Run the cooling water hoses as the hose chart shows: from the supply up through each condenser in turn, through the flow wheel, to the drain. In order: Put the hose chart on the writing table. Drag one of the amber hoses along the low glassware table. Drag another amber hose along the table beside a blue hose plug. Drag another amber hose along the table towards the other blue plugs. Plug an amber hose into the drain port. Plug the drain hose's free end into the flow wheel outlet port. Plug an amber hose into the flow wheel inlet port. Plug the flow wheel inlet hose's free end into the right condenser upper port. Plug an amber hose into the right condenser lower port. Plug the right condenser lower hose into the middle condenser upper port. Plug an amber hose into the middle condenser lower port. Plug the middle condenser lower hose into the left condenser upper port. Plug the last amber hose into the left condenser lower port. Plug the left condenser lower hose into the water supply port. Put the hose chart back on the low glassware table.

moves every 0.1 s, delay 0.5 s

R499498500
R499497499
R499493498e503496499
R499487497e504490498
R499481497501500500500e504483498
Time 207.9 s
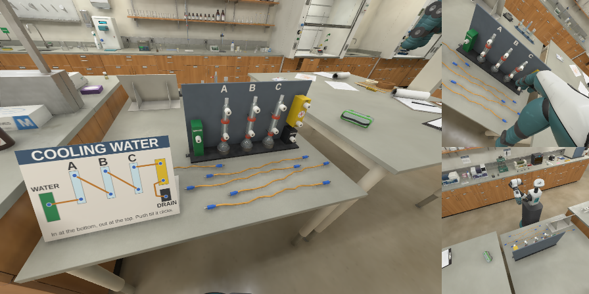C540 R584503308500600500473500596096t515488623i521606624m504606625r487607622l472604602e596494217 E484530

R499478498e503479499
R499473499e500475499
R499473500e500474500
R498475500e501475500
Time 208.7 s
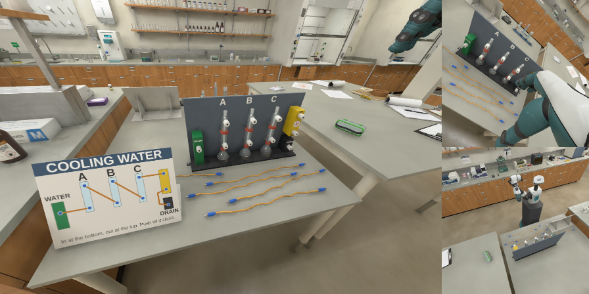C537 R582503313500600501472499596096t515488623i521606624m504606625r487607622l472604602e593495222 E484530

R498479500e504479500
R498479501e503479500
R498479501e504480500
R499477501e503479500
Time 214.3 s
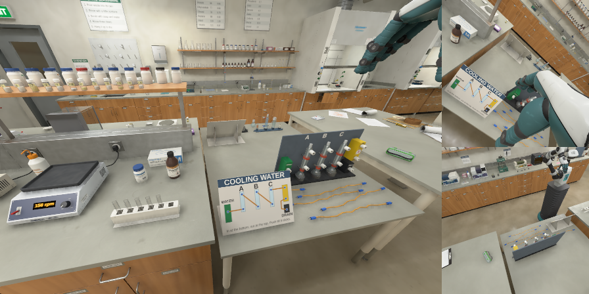C531 R580506323499600504472496596096t515488623i521606624m504606625r487607622l472604602e594497230 E484530

hold
hold
hold
hold
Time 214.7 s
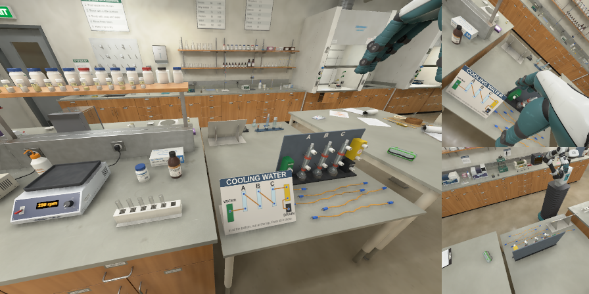C531 R580506323499600504472496596096t515488623i521606624m504606625r487607622l472604602e592497229 E484530

hold
R503501506499499502500t500504501i500496501m500495500r500495500l500497502
R506504510499498505500t500512501i500488501m500488500r500488500l500491505
R509515516498496507500t500511501i500487501m500488500r500488500
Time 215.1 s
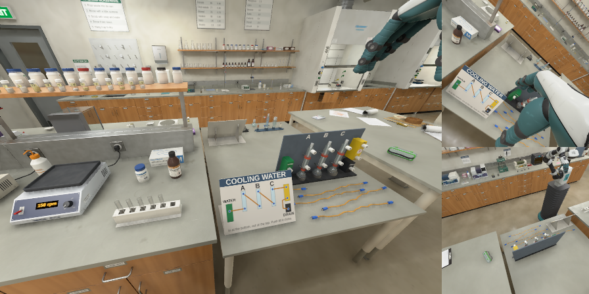C531 R579506323499600504472496596096t515488623i521606624m504606625r487607622l472604602e592496229 E484530

R511527520499495508500t500513500i500488500m500488500r500488500l501491504
R510538523499495508500t500511500i500489500m500488500r500488500l501491503
R505543525500495507500t500512500i500489500m500488500r500488500l501491502
R497545527501493506500t500503500i500499500m500499500r500494500l500494501
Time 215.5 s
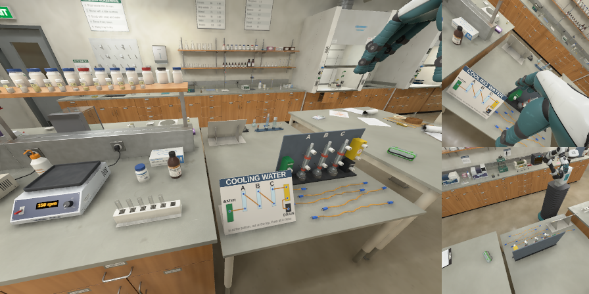C531 R581507325496600503471496596093t515492624i521600625m504601625r488601622l472601604e594498231 E484530

R489543528502493505500t500513500i500495500m500498500r500496500l500494500
R482541529504493504500t500504500m500495500r500497500l500495500
R478539530505493502500i500496500m500495500
R476537531505493501500t500499500m500499500r500498500
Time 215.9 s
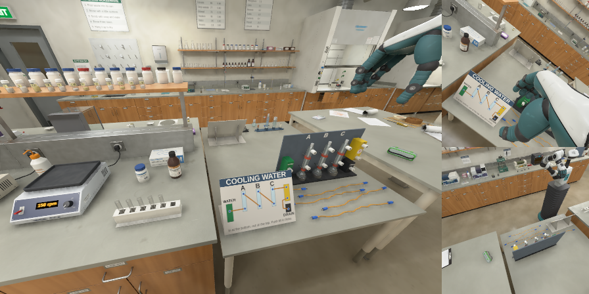C531 R585522333484599501465494593063t515508624i521585626m504586625r488586622l473589609e609512241 E484530

R477537532504495501500t501516498i500492499m500497499e503559544
R479537533504497501500t500501500i500499500m500499500e496566548
R483537535503498500500t500498500m500498500e488565548
R488538535502501498500e481558543
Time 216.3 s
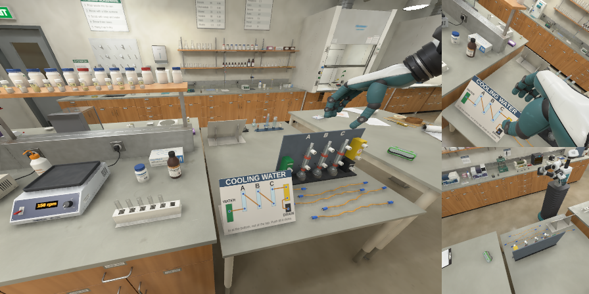C531 R579540345477597503456486589051t515515624i521580626m504581625r488581622l473582609e619536256 E484530

R490539535500503498500e476553539
R492541534499504498500t500498500e471550535
R494542533498505498500
R494542533497506498500
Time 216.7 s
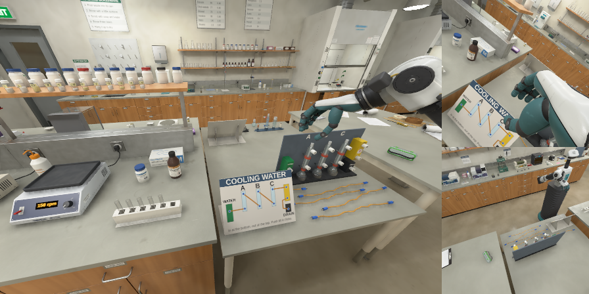C531 R571556358476597507451481585045t515519624i521578625m504580625r488580622l473582609e618561274 E484530

R492541533496507499500
R489539533495507499500
R487539533494507499500
R485538535494507498500
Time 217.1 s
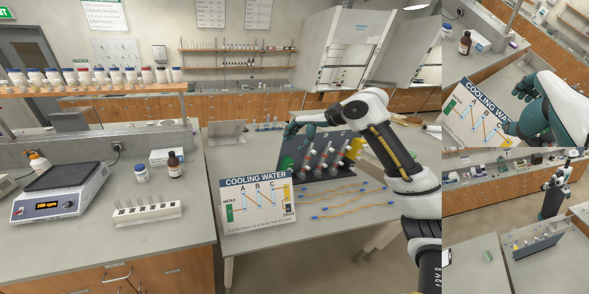C531 R568573373478597507455483588050t515515624i521579626m504580625r488580622l473582609e606582289 E484530

R484537535495506497500
R482537535495505495500
R481536533495505493500
R477538528495503490500
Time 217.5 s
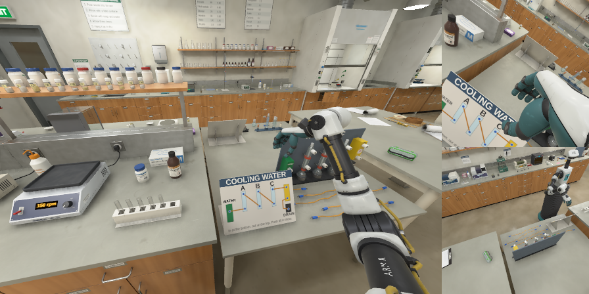C531 R564591387479598502464490593050t515514624i521579626m504580625r488580622l473582609e587596302 E484530

R475539522495500487500
R478538512496498487500
R484535502497497489500
R493528495499498493500
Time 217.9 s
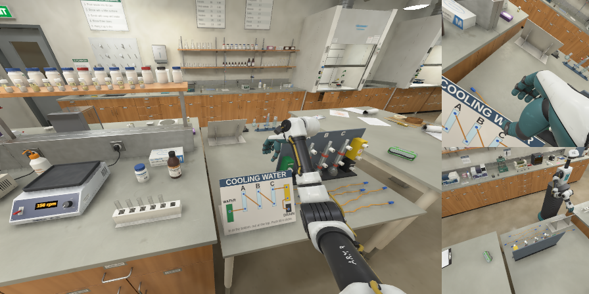C531 R557607402484599495471500596050t515514624i521579626m504580625r488580622l473582609e565598312 E484530

R498520492500499496500
R501509493
R500502497
R499499499
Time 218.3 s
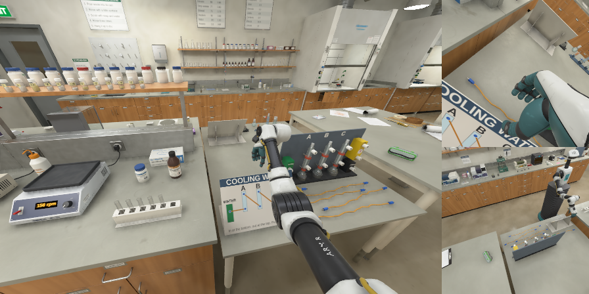C531 R549625407502599487470513595050t515514624i521579626m504580625r488580622l473582609e550597316 E484530

hold
hold
hold
hold
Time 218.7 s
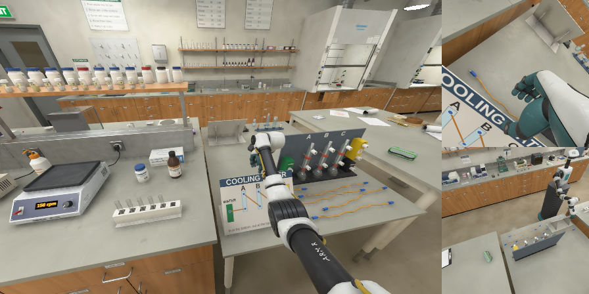C531 R549629406504599488470513594050t515514624i521579626m504580625r488580622l473582609e548601314 E484530

R500496497
R499496496
hold
hold
R499499498
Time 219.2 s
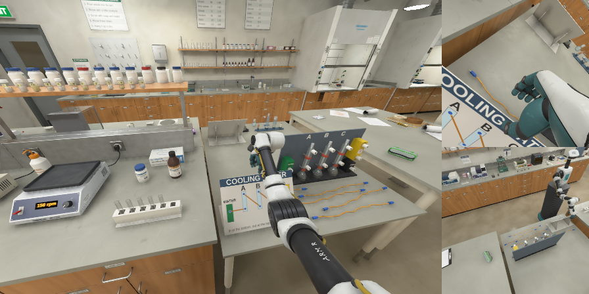C531 R549629406504599488470513594050t515514624i521579626m504580625r488580622l473582609e549601314 E484530

R500505495
R501513490
R502520486
R502522485
R502518487
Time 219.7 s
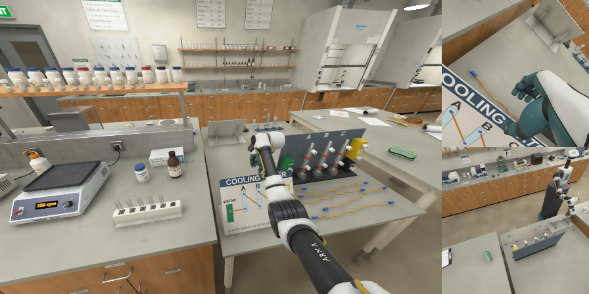C531 R549629405504599488470513594050t515514624i521579626m504580625r488580622l473582609e549602314 E484530

R501512491
R500505495
hold
hold
